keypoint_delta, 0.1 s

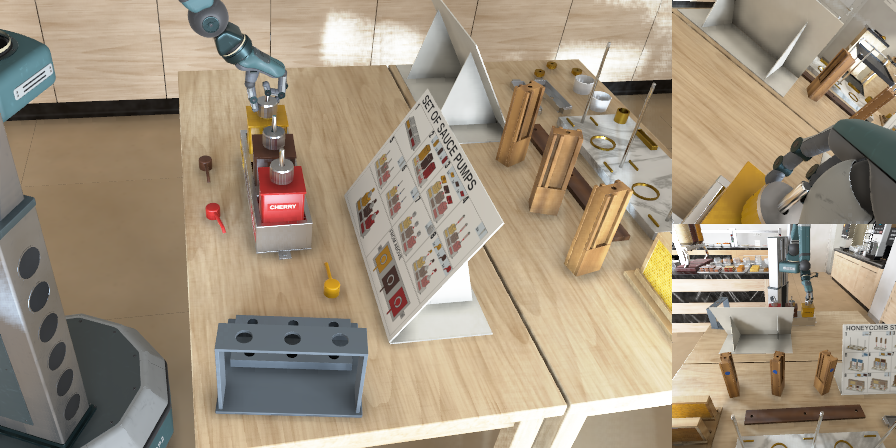R -98 753 1301, -1 100 8, 98 0 17, 20, tips 1 22 124, 28 69 125, 6 45 70. Base. Camera 1723, 4 64 77, 100 -7 0

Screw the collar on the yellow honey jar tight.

R500500499510499502489500499t514507498i490493498m500500499 B500500500
